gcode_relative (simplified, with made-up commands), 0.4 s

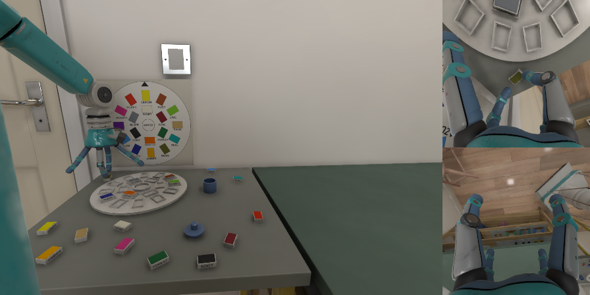R 360 -454 255, 0 0 -100, 0 100 0, 126, tips 0 -73 123, 72 0 123, 0 72 123, -72 0 123. L 256 712 29, 0 0 -100, -42 -91 0, 30, tips 0 22 123, 96 0 109, 0 -21 123, -93 0 112. Base. Head 49 15. Camera 138 70 244, 64 73 -25, 75 -66 0

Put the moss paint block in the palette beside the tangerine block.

T2 G91 G1 X1.5 Y0.1 Z-0.1 A0.0 B0.0 C0.3 S37.7
T2 M100 (ring) -0.2 0.0 -0.4
